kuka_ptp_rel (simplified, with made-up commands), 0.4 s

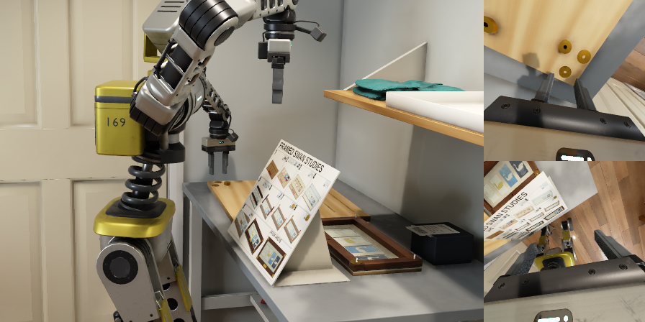R joints 147 43 -106 114 -44 97 -113, 303 -157 435, 0 0 -100, 0 -100 0, 110. L joints 55 100 -114 48 -39 56 -130, 90 755 60, 0 0 -100, -86 -50 0, 39. Torso joints 451. Base. Camera 323 -1691 600, -6 98 -20, 100 7 3

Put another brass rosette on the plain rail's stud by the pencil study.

R: PTP_REL {A1 0.03, A2 0.08, A3 0.00, A4 0.07, A5 0.00, A6 0.01, A7 0.00}
L: PTP_REL {A1 0.03, A2 -4.06, A3 -7.63, A4 -2.46, A5 8.70, A6 -3.34, A7 -3.07}
